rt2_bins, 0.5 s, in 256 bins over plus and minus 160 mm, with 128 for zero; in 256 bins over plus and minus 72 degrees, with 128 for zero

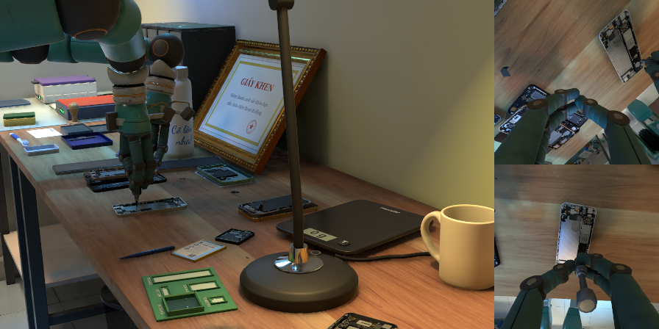R 518 -85 59, 1 0 -100, 12 -99 0, 3, tips 0 -9 145, 12 9 146, -12 13 145. L 580 46 55, -29 -12 -95, -70 -65 29, 0, tips 0 6 145, 12 -4 146, -12 -3 146. Base. Camera 172 -1256 391, 43 87 -25, 90 -45 -2

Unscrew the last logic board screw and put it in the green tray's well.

0 128 128 130 128 128 128 255 128 123 131 128 131 130 128 131 130 128 128 128 128 128 128 255 128 128 128 128 128 128 128 128 128 128 128 128
